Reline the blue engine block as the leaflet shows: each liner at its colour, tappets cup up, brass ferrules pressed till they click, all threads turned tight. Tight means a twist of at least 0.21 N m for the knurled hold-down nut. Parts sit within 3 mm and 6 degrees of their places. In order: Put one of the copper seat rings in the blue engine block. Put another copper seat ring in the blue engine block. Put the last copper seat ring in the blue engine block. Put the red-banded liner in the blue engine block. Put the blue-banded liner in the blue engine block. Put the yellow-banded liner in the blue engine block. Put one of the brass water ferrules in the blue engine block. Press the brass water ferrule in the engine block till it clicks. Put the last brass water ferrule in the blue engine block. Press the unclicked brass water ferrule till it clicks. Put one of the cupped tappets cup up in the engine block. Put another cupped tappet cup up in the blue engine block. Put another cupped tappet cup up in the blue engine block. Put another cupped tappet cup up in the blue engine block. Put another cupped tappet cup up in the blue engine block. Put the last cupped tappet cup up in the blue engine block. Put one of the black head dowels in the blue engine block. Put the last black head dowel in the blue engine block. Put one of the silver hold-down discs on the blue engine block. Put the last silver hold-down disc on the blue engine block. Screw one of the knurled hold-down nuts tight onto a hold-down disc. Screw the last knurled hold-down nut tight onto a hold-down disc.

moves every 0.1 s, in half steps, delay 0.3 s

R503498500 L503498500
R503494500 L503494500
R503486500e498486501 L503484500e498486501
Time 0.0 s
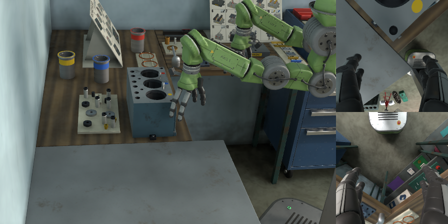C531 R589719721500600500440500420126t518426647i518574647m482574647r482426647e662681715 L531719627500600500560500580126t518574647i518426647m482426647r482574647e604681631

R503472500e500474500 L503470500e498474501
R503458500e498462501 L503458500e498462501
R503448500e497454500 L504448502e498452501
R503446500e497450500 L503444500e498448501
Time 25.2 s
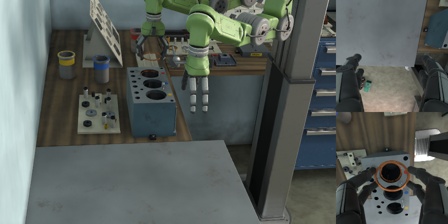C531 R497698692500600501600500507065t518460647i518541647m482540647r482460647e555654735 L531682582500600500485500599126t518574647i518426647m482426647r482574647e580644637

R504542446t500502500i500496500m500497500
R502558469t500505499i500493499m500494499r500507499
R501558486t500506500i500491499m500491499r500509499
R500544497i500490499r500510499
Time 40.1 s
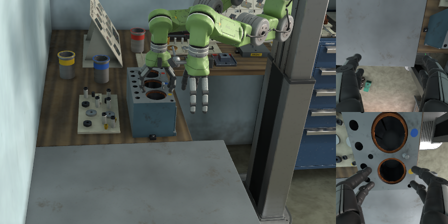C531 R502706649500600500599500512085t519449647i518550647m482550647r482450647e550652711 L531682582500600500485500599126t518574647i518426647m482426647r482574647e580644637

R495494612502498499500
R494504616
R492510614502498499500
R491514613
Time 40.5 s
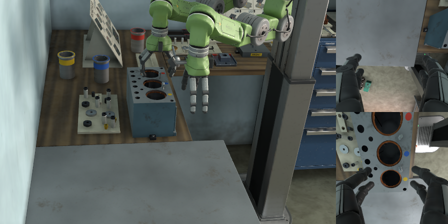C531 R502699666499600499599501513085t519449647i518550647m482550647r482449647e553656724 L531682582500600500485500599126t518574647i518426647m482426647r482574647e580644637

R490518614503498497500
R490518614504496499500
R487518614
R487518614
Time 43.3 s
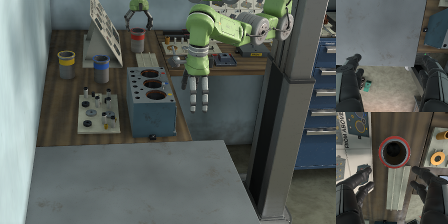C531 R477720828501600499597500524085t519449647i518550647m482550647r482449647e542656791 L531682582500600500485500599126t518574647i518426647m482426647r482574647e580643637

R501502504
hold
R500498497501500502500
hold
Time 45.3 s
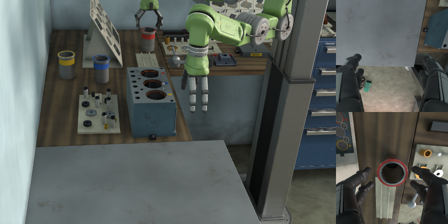C531 R490722839500600500597500525085t519449647i518550647m482550647r482449647e551659792 L531682582500600500485500599126t518574647i518426647m482426647r482574647e580643637

hold
hold
hold
R503506500
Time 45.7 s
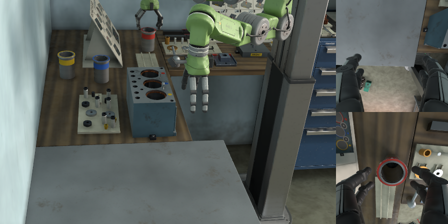C531 R490722839500600500597500525085t519449647i518550647m482550647r482449647e551659792 L531682582500600500485500599126t518574647i518426647m482426647r482574647e580643637

R503514500
R502516499
R500514500501500502500
R500512500
R502510499
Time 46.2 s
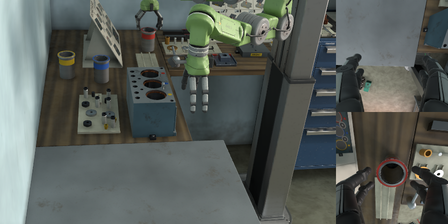C531 R490724839500600500597500525085t519449647i518550647m482550647r482449647e551660792 L531682582500600500485500599126t518574647i518426647m482426647r482574647e580643637

R503504500
R503500500
hold
hold
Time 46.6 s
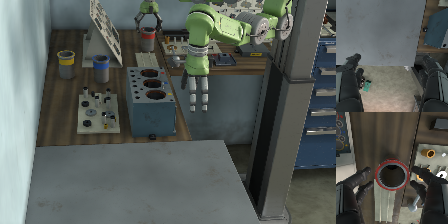C531 R490727839500600500597500525085t519449647i518550647m482550647r482449647e551661792 L531682582500600500485500599126t518574647i518426647m482426647r482574647e580643637

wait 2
Rt500508500i500495500m500495500r500505500
R503498500500498500500t500513500i500490500m500490500r500511500
Rt500513500i500489500m500489500r500512500
Ri500490500m500490500r500505500
Rt500492500i500500499m500495500r500505500
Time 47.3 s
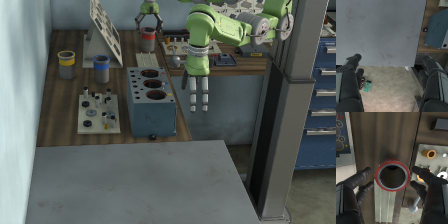C531 R490727839499600500597500525080t519453647i518548647m482549647r482451647e551661792 L531682582500600500485500599126t518574647i518426647m482426647r482574647e580643637

Rt500503499i500494499m500495499r500505499
Rt500511499i500485498m500485498r500516498
Rt500521497i500474496m500475495r500525495
Ri500473495m500473494r500527494
R502496499
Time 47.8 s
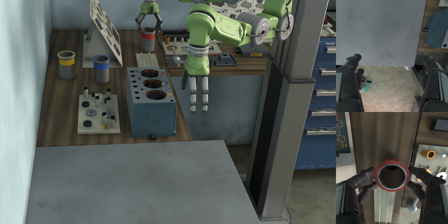C531 R490727839500600500597500526068t519458646i518542646m482541647r482460647e551661792 L531682582500600500485500599126t518574647i518426647m482426647r482574647e580643637

R502484499
R500466494t499517497r500525495
R495446475
R491434452
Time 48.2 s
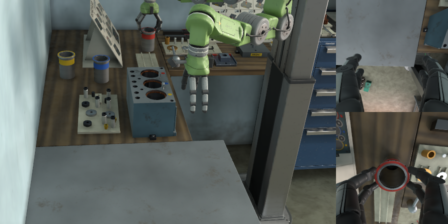C531 R490727839500600500597500526064t519460647i518540646m482539646r482462646e551661792 L531682582500600500485500599126t518574647i518426647m482426647r482574647e580643637

R487426427
R485426405
R484436395
R486446391
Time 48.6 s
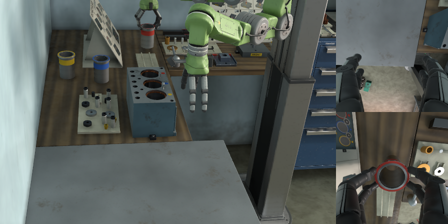C531 R488718833499600500597500526064t519460647i518540646m482539646r482462646e553659787 L531682582500600500485500599126t518574647i518426647m482426647r482574647e580643637

R487450393
R489452391
R493454390
R496456388
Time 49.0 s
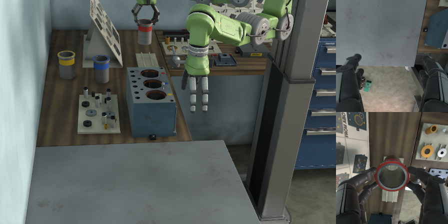C531 R485706811499600501597500526064t519460647i518540646m482539646r482462646e555657777 L531682582500600500485500599126t518574647i518426647m482426647r482574647e580643637

R496458388499502498500e503478463 Le499502498
R498460386
R500462387
R502464385
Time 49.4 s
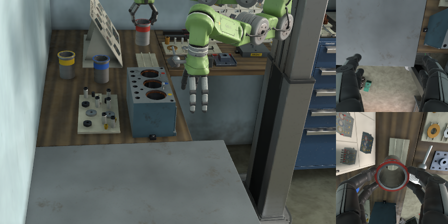C531 R483698788499600501597500526064t519460647i518540646m482539646r482462646e557654769 L531682582500600500485500599126t518574647i518426647m482426647r482574647e580644637

R503466387
R506468387
R509470387
R510472386
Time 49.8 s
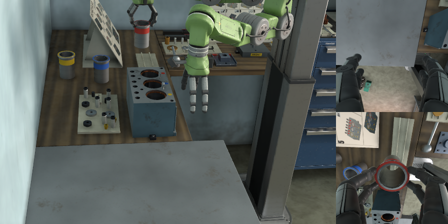C531 R483691764500600501597500525064t519460647i518540646m482539646r482462646e557651762 L531682582500600500485500599126t518574647i518426647m482426647r482574647e580644637

R513476386
R516478386
R519482387
R520484388
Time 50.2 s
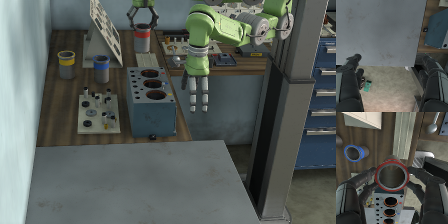C531 R485687740500600501597500525064t519460647i518540646m482539646r482462646e556649754 L531682582500600500485500599126t518574647i518426647m482426647r482574647e580644637

R524488390
R526492391e489498454
R526500399e492496454
R526504410e497490460 Le499502498
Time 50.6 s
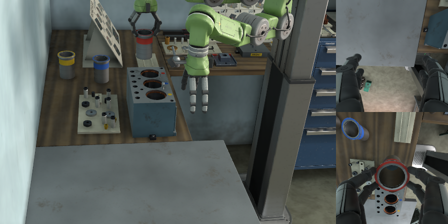C531 R489684716500600501597500525064t519460647i518540646m482539646r482462646e555648745 L531682582500600500485500599126t518574647i518426647m482426647r482574647e580644637

R521508435e499494472
R516510460e501498483
R510506484e502498493 Le497502497
Re497498497
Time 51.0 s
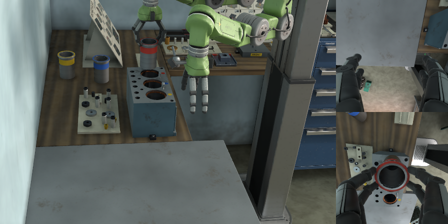C531 R494686695500600501597499525064t519460647i518540646m482539646r482462646e554647736 L531682581500600500485500599126t518574647i518426647m482426647r482574647e580644637

hold
hold
hold
hold
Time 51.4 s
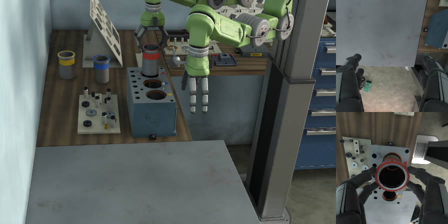C531 R495688691500600501597500525064t519460647i518540646m482539646r482462646e555647736 L531683582500600500485500599126t518574647i518426647m482426647r482574647e580644637

R503494503
R502494506
hold
hold
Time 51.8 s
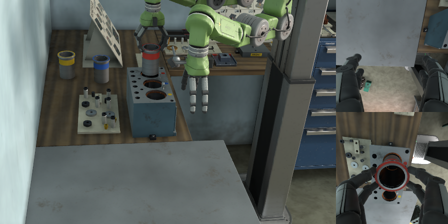C531 R495688691500600500597500525064t519460647i518540646m482539646r482462646e555647736 L531683582500600500485500599126t518574647i518426647m482426647r482574647e580644637

hold
hold
R504500502
R505504503
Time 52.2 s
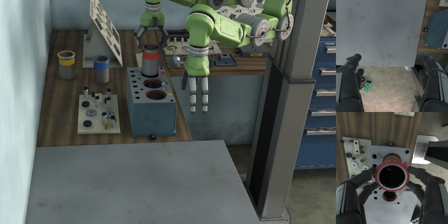C531 R495688692500600500597500525064t519460647i518540646m482539646r482462646e555647736 L531682582500600500485500599126t518574647i518426647m482426647r482574647e580644637

R504502505
hold
hold
hold
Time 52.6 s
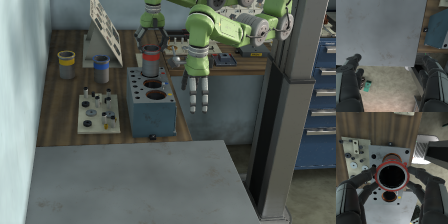C531 R495689692500600500597500525064t519460647i518540646m482539646r482462646e555648736 L531682582500600500485500599126t518574647i518426647m482426647r482574647e580644637

R503498503
R503502503
R503504503
R504504502
R504504502
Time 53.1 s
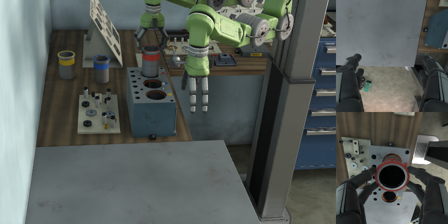C531 R495690692500600500597500525064t519460647i518540646m482539646r482462646e555649736 L531682582500600500485500599126t518574647i518426647m482426647r482574647e580644637

R503504503
hold
hold
hold
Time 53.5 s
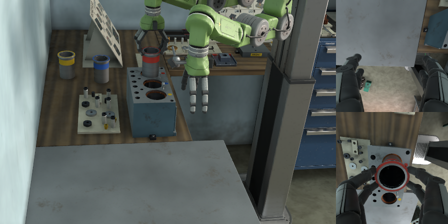C531 R495692692500600500597500525064t519460647i518540646m482539646r482462646e555650736 L531682582500600500485500599126t518574647i518426647m482426647r482574647e580644637

R504510502
R504530502
R504550502
R503560503
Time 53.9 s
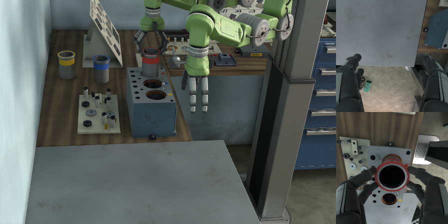C531 R495693692500600500597500525064t519460647i518540646m482539646r482462646e555651736 L531682582500600500485500599126t518574647i518426647m482426647r482574647e580644637

R504564502
R504556502e505528503
R504538502e503516503
R505522503e501510502
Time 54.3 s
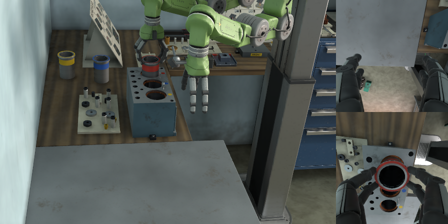C531 R495705692500600501597499525064t519460647i518540646m482539646r482462646e556659737 L531682582500600500485500599126t518574647i518426647m482426647r482574647e580644637

R504508502e500504500
Re497500500
R503494503
hold
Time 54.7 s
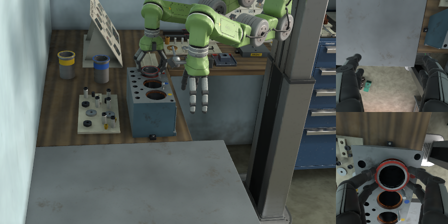C531 R496714692500600501597500525064t519460647i518540646m482539646r482461646e557662738 L531682582500600500485500599126t518574647i518426647m482426647r482574647e580644637

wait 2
R503498503t500509498i500487498m500487498r500513498
R503498503500498500500t500501500i500499500m500500501r500501500
Rt500499500i500501500m500501500r500499500
Rt500499500i500502500m500502500r500499500
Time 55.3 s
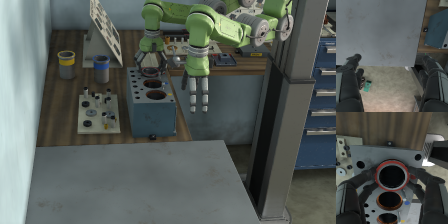C531 R495714692500600500597500525064t519460647i518540646m482540646r482461646e557662738 L531682582500600500485500599126t518574647i518426647m482426647r482574647e580644637

Rt500497500i500503500m500503500r500496500
R503498503t500492500i500508500m500508500r500491500
R501488504t500490500i500509500m500510500r500489500
R498476507500496500500
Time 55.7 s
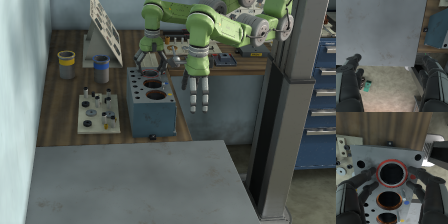C531 R496714692500600500597500526067t519459646i518542647m482541647r482460646e557662738 L531682582500600500485500599126t518574647i518426647m482426647r482574647e580644637

R485472523501490502500
R470474542503484500500
R450486561503476500500
R435496574503472500500
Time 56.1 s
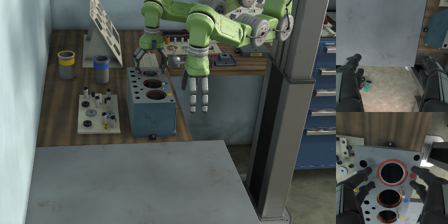C531 R494710693500600501596500529085t519449647i518550647m482550647r482450647e556660738 L531682582500600500485500599126t518574647i518426647m482426647r482574647e580644637

R427506581504470502500
R424510581503468503500
R424516578504468505500
R424518578504468505500
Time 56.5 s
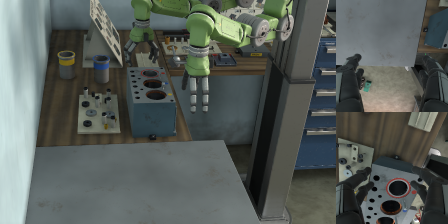C531 R481709707499600503588499547086t519449646i518551647m482551647r482449647e549657741 L531682582500600500485500599126t518574647i518426647m482426647r482574647e580644637

R426522576504468505500
R425522575502468506500
R423524573502468506500
R422524572502468506500
